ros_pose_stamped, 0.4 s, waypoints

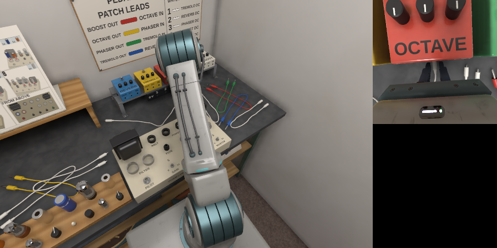R 687 -224 45, 36 2 -93, 7 -100 0, 20. Base. Head -30 50. Camera -9 111 665, 56 -32 -76, -50 -87 0
pose: {position: {x: 0.6866, y: -0.2243, z: 0.0448}, orientation: {x: -0.983, y: -0.033, z: -0.182, w: 0.006}}
gripper: {position: 0.0205}
base: {forward: 0.0000, left: 0.0000, turn_left: 0.000}
head: {pan: -0.522, tilt: 0.866}

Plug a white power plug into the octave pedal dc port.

pose: {position: {x: 0.6767, y: -0.2289, z: 0.0663}, orientation: {x: -0.983, y: -0.031, z: -0.182, w: 0.006}}
base: {forward: 0.0002, left: 0.0000, turn_left: 0.000}
